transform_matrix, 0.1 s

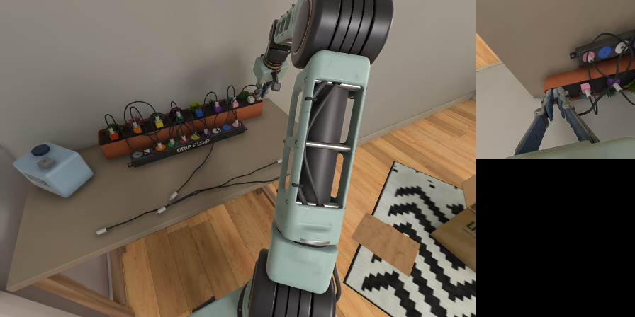R 645 -312 928, 48 -10 -87, 5 100 -8, 11. Base. Camera -7 100 1348, 63 -30 -71, -43 -90 0
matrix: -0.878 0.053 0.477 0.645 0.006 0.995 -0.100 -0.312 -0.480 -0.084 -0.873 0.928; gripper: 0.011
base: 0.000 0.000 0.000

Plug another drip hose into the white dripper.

matrix: -0.838 0.156 0.522 0.671 0.121 0.987 -0.101 -0.310 -0.531 -0.021 -0.847 0.926; gripper: 0.000
